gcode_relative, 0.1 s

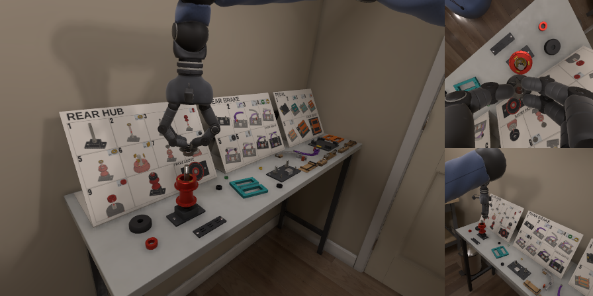R 830 -313 199, 0 1 -100, 90 44 0, 11, tips 0 -18 159, 15 13 160, -15 17 161. Base. Camera 548 162 421, 34 -86 -38, -92 -39 7

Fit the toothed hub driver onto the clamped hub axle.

G91 G1 X-0.1 Y1.9 Z-0.5 A0.0 B0.0 C0.0 S0.0
